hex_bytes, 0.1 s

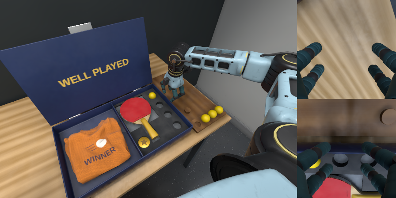R 109 505 475, 0 100 7, 53 6 -85, 42, tips 19 -30 131, 19 29 131, -19 30 131, -19 -29 131. L -423 412 64, 1 100 0, 3 0 -100, 69, tips 19 43 131, 19 -42 131, -19 -43 131, -19 43 131. Base. Head -32 49. Camera 1403, 0 75 66, 100 0 0

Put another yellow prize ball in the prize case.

85E8A37FF8008008009E180080080080080080080080080080080080080080080080080080060E800800800800800800800800800800800800800800800800800
